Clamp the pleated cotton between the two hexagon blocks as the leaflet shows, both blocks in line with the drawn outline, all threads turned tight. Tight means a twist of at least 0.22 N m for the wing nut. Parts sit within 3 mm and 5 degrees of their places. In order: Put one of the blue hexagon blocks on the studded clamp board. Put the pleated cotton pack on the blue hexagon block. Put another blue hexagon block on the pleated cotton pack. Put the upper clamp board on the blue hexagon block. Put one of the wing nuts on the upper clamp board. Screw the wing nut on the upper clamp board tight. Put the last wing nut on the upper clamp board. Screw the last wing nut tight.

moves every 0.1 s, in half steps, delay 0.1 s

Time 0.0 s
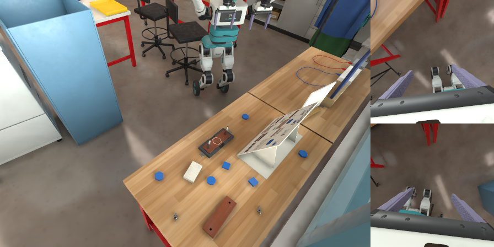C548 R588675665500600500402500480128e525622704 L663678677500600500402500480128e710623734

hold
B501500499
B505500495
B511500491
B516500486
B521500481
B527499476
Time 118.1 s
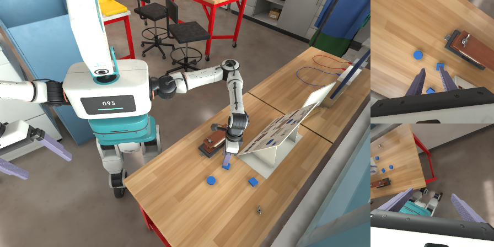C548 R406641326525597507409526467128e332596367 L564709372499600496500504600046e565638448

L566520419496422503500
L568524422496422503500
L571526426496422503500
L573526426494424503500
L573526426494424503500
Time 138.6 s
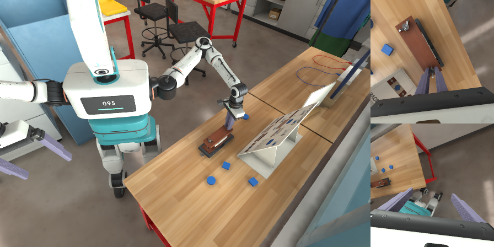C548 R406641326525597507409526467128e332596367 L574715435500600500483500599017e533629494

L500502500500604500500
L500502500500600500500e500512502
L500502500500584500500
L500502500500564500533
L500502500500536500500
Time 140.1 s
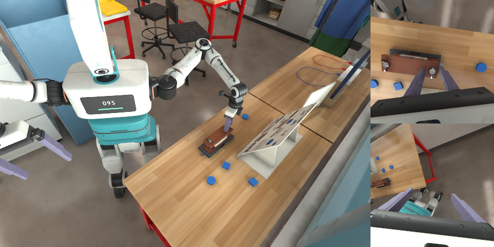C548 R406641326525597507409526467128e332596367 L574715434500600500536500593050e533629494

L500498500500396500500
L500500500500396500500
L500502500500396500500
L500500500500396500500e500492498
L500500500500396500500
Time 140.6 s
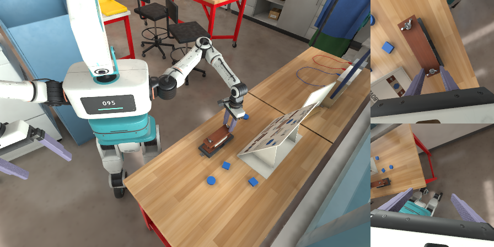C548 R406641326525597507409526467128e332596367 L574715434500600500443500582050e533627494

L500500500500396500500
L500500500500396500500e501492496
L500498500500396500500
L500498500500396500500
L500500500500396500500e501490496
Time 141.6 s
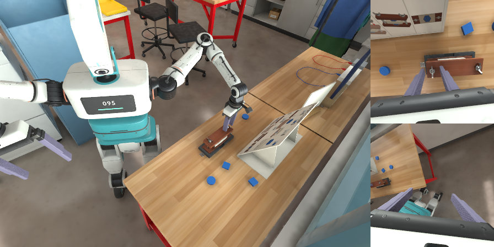C548 R406641326525597507409526467128e332596367 L574715434500600501446500416050e533620491

L500500500500394500500
L500500500500396500500
L500500500498396500500e499488494
L500500500500396500500
L500500500500396500500
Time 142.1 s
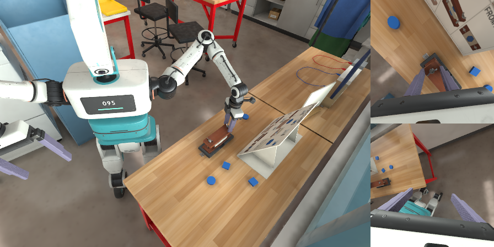C548 R406641326525597507409526467128e332596367 L574715434500600500541500409050e534616489

L500500498500396500500e501486492
L500500500500396498500
L500500500500396498500
L498500500500396500500
L500500500500400500500
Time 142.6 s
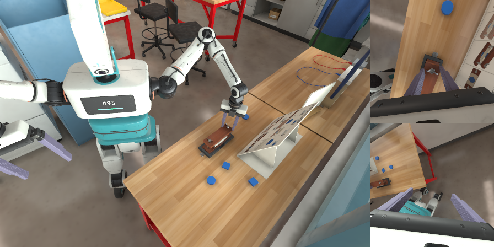C548 R406641326525597507409526467128e332596367 L574715434500600500599500484050e534610485

L500500500500416500500e499486492
L500500500500436500460
L500500500498464500460
L500500500500488500460
hold
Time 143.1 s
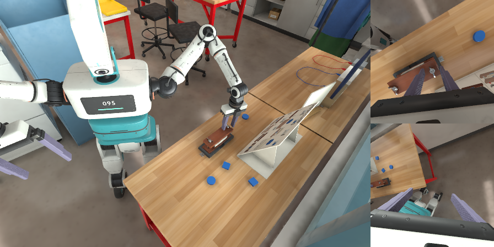C548 R406641326525597507409526467128e332596367 L574715434500600500591500541050e534607483

hold
L500500500500500500460
L500500500500500500474
hold
hold
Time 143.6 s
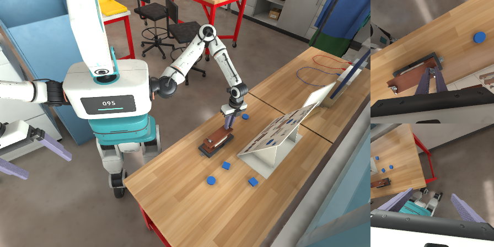C548 R406641326525597507409526467128e332596367 L574715434500600501591500541016e534607483

L500500500500526500500
L500500500500552500500
L500500500498576500500
L500500500498594500500
L500500500500602500500e498526518
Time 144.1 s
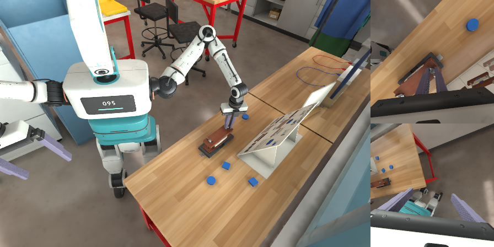C548 R406641326525597507409526467128e332596367 L574715434500600500600500499016e534610486

L500500500500604500500
L500500500500604500500
L500500500500604500500
L500500500500604500500
L500500500500604500500e499522510
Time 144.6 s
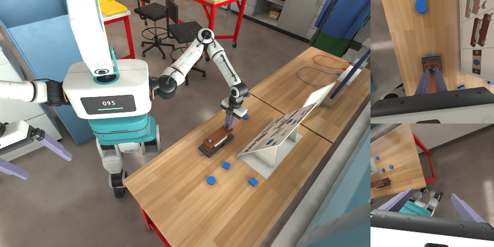C548 R406641326525597507409526467128e332596367 L574715434500600500555500416016e533616489

L500500500500604500500
L502500500500604500500
L502500500500604500500
L502500500500604500500e499516508
L500500500500604500500
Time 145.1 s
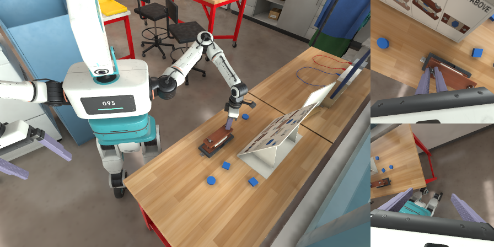C548 R405641326525597507409526467128e332596367 L574715435500600500461500408016e533620491

L500500498500604500500
L500500498500604500500e501518506
L500502498500604500500
L500502500498602500500
L500502500498604500500
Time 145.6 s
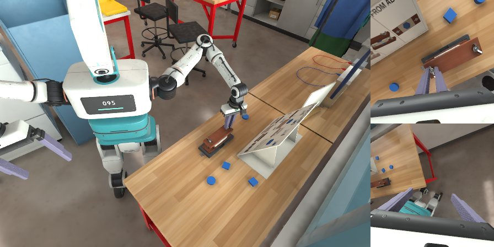C548 R406641326525597507409526467128e332596367 L574715435500600501402500481016e533624492

L500500498500604500500e499516506
L500500498500604500500
L500502498500604500500
L500502500498604500500
L500502500498604500500e499516504
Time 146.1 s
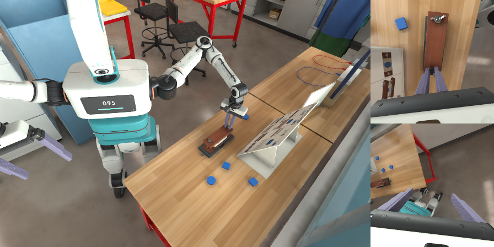C548 R405641326525597507409526467128e332596367 L574715435500600501429500570016e533627493

L500502500500604500500
L500502500500604500500
L500502500500604500500e500512502
L500502500500604500500
L500502500500600500500
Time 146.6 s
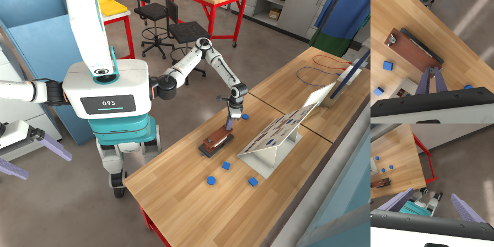C548 R405641326525597507409526467128e332596367 L574715434500600500519500598016e533630494

L500502500500584500500
L500500500500562500534e498506502
L500500500500534500500
L500500500500512500500
hold
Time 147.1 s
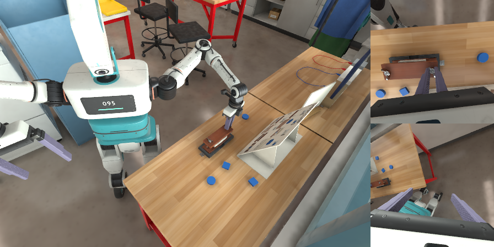C548 R406641326525597507409526467128e332596367 L574715434500600500569500572021e533631494

hold
hold
L500500500500496500500
L500500500500476500500
L500500500500452500500
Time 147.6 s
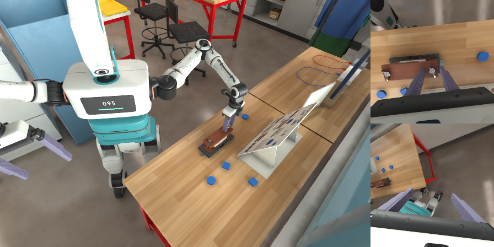C548 R406641326525597507409526467128e332596367 L574715434500600500567500574050e533630494

L500500500500428500500e500498500
L500500500500408500500
L500500500500400500500
L500500500500400500500e502496498
L500500500500400500500
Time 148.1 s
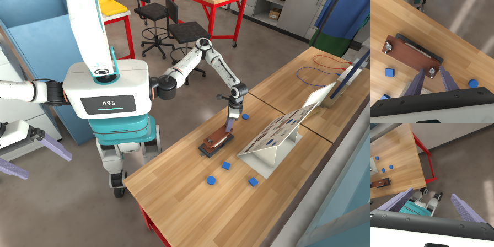C548 R406641326525597507409526467128e332596367 L574715434500600500487500599050e533629494

L500500500500400500500
L500498500500400500500
L500498500500398500500e500492498
L500500500500398500500
L500500500500400500500
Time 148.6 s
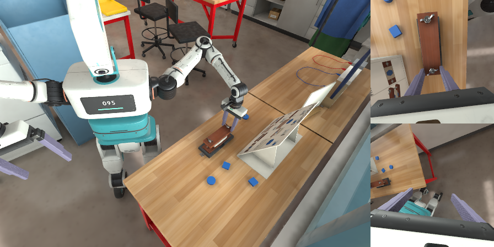C548 R406641326525597507409526467128e332596367 L574715434500600500417500555050e533626493

L500500500500400500500e500494498
L500500500500400500500
L500500500500400500500
L500500500500398500500
L500500500500398500500e501490496
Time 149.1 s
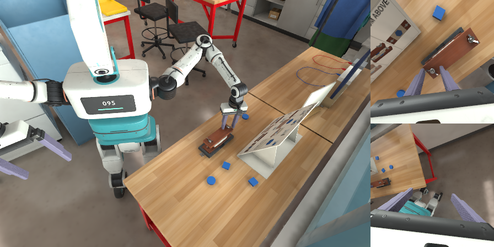C548 R406641326525597507409526467128e332596367 L574715434500600500406500465050e533623492

L500500500500400500500
L500500500500400500500
L500500500500402500500
L500500500500418500500e499492496
L500500500500440500460
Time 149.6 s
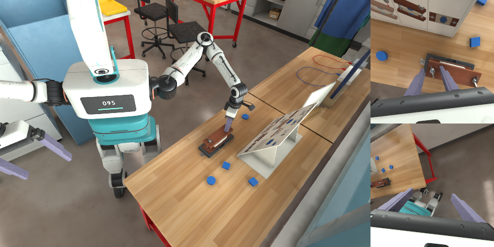C548 R405641326525597507409526467128e332596367 L574715434500600500478500402050e533619490

L500500500500466500460
L500500500500488500460
L500500500500498500460
L500500500500500500478
hold
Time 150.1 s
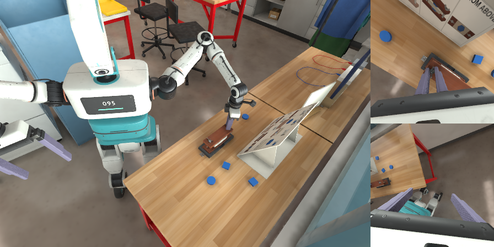C548 R406641326525597507409526467128e332596367 L574715434500600501494501400016e533619490

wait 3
L500500500500524500500
L500500500500552500500
L500500500500576500500
L500500500500592500500e499518508
L500500500500598500500
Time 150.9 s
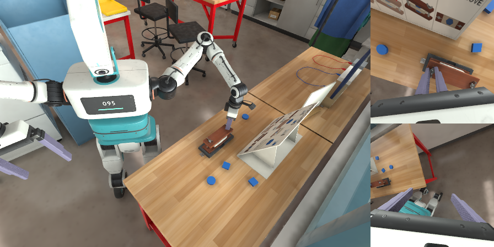C548 R406641326525597507409526467128e332596367 L574715434500600500452501412016e533621491

L500500500500600502500
L500500500500602502500
L500500500500602500500e499516506
L500500500500600500500
L500500500500600500500
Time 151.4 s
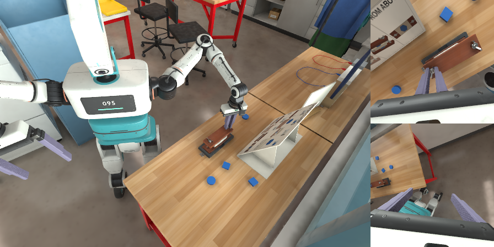C548 R406641326525597507409526467128e332596367 L574715434500600500401500487016e533624492

L500500500500600500500e497512506
L500500500500602500500
L500500500500602500500
L500500500500600500500e499512504
L500500500500600500500
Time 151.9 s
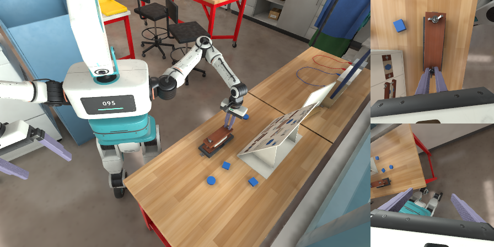C548 R406641326525597507409526467128e332596367 L574715434500600500432500573016e533627494

L502500500500602500500
L502500500500602500500e501514504
L502500500500600500500
L500500500500600500500
L500500500500598500500
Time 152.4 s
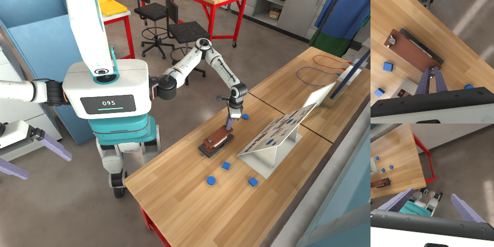C548 R406641326525597507409526467128e332596367 L574715434500600500520500598016e533630494

L502500500500582500500e500512502
L502500500500562500534
L500500500500534500500
hold
L500500500500502500500
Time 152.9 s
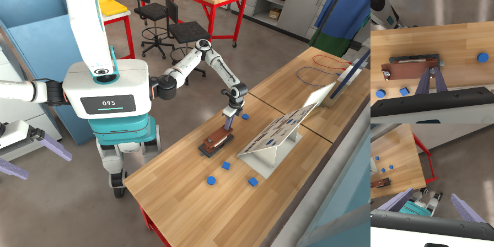C548 R406641326525597507409526467128e332596367 L574715435500600500569500572016e533631495

hold
hold
L500500500500496500500
L500500500500474500500
L500500500500450500500
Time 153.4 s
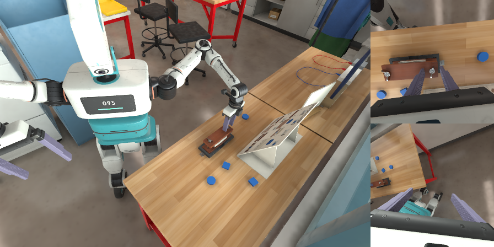C548 R406641326525597507409526467128e332596367 L574715434500600500567500574050e533631495

L500500500500424500500
L500500500500404500500e500494498
L500500500500396500500
L500500500500394500500e500492498
L500500500500394500500
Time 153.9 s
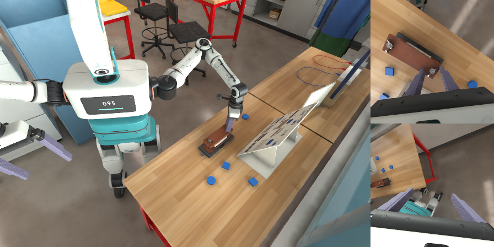C548 R406641326525597507409526467128e332596367 L574715434500600500483500598050e533629494

L500500500500394500500e502494498
L500500500500394500500
L500500500500394500500
L500500500502394500500e501490496
L500500500502394500500
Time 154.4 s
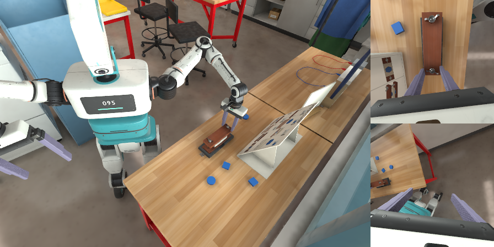C548 R406641326525597507409526467128e332596367 L574715435500600500412500548050e533626493

L500500500500394500500
L500500500500394500500e500490498
L500500500500394500500
L500500500500394500500
L500500500500394500500e499486496
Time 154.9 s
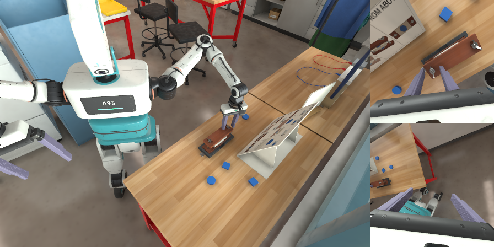C548 R406641326525597507409526467128e332596367 L574715435500600500412500452050e533622492

L500498500500394500500
L500500500500394500500e499488496
L500500500500394500500
L500500500500394500500
L500500500500394500500e499486496
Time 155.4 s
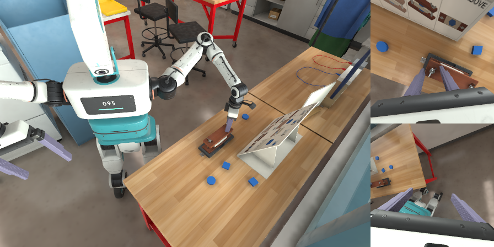C548 R406641326525597507409526467128e332596367 L574715435500600501503501400050e533618490

L500500500500394500500
L500500500500394500500
L500500500500394498500e499482492
L500500498500394498500
L500500500500394500500
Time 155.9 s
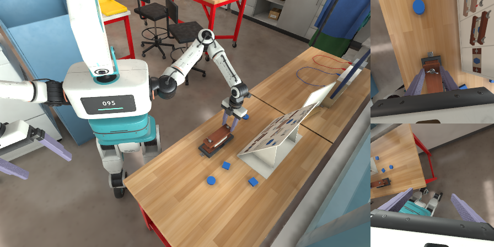C548 R406641326525597507409526467128e332596367 L574715434500600500580500440050e534614488

L500500500500398500500
L500500500498414500500e499488492
L500500500498436500460
L500500500500464500460
L500500500500488500460
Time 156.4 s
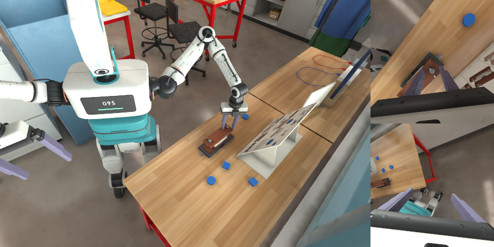C548 R406641326525597507409526467128e332596367 L574715435500600500599500514050e534610485

hold
L500500500500500500460
L500500500500500500478
hold
hold
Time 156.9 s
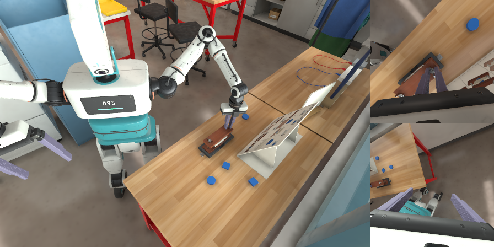C548 R406641326525597507409526467128e332596367 L574715434500600500599500516016e534610485

L500500500
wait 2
L500500500500524500500
L500500500500554500500
L500500500500580500500
L500500500500596500500e498522514
L500500500500604500500
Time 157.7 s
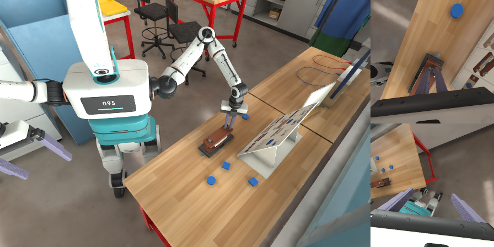C548 R406641326525597507409526467128e332596367 L574715434500600500593500462016e534613487

L500500500500606500500
L500500500500608500500
L500500500500608500500e500522512
L500500500500606500500
L500500500500606500500
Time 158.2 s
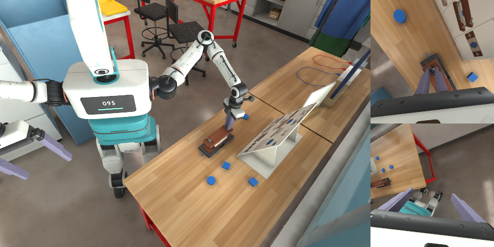C548 R406641326525597507409526467128e332596367 L574715435500600500518500402016e533618490

L500500500500608500500e499520508
L500500500500608500500
L500500500500606500500
L500500500500606500500
L500500498500608500500e499516506
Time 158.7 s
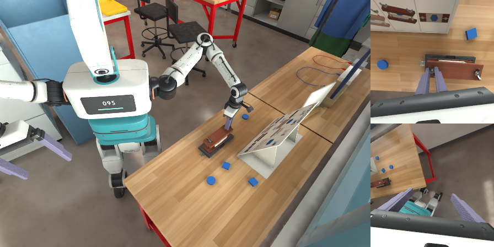C548 R406641326525597507409526467128e332596367 L574715435500600500426500432016e533622492

L500500498500608500500
L500500498500606500500
L500500500500606500500e499514506
L500500500500608500500
L500500500500608500500
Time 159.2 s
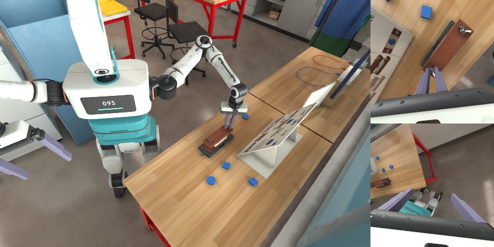C548 R406641326525597507409526467128e332596367 L574715435500600500404500526016e533626493

L500500498500606502500e501514504
L500500498500606502500
L500500500500608500500
L500500500498604500500
L500500500500586500500e499512504
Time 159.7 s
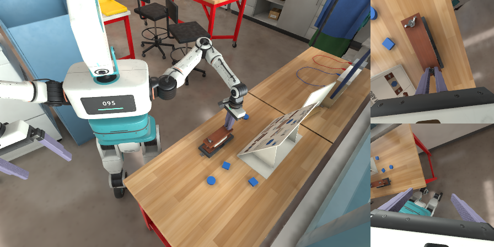C548 R406641326525597507409526467128e332596367 L574715434500600500470500595016e533628494

L500500500500568500500
L500500500500560500500
L500500500500556500500
L500500500500550500500
L500500500500542500500
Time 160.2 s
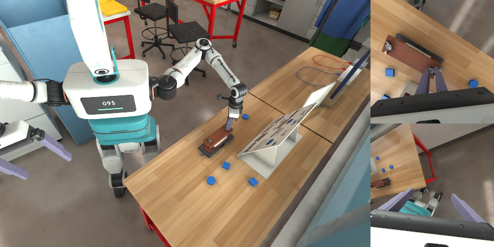C548 R406641326525597507409526467128e332596367 L574715434500600500524500597016e533629494

L500500500500532500500
L500500500500524500500
L500500500500514500500
hold
hold
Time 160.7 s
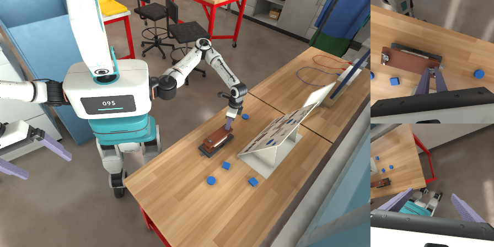C548 R406641326525597507409526467128e332596367 L574715434500600500539500592016e533630494

L500500500500502500530
L500500500500500500500
L500500500500498500500
hold
hold
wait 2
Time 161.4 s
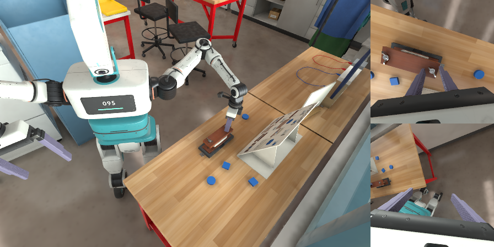C548 R406641326525597507409526467128e332596367 L574715434500600500538500592046e533629494

hold
L500482500e496502503
L500460498e494498503
L494440487e498488498
L490428471e507482491
L484430454e521482479
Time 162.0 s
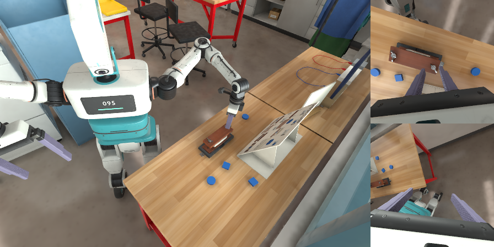C548 R406641326525597507409526467128e332596367 L573703431501600500538500593046e532627494

L478442442e531488474
L481458448
L487472463
L492488483
hold
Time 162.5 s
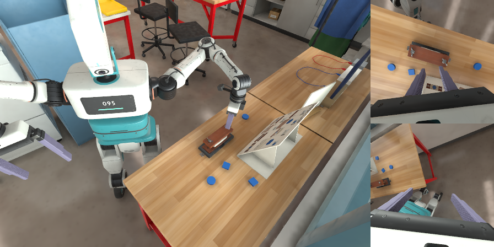C548 R406641326525597507409526467128e332596367 L569693420500600500538500593046e538625489

L500500500
hold
hold
hold
hold
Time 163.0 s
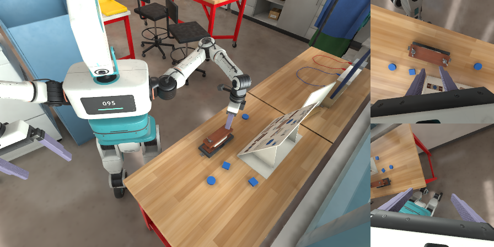C548 R406641326525597507409526467128e332596367 L569693420500600500538500592046e538625489

hold
hold
hold
hold
hold
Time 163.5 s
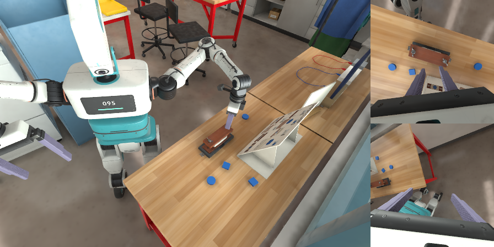C548 R406641326525597507409526467128e332596367 L569693420500600500538500592046e538625489

done
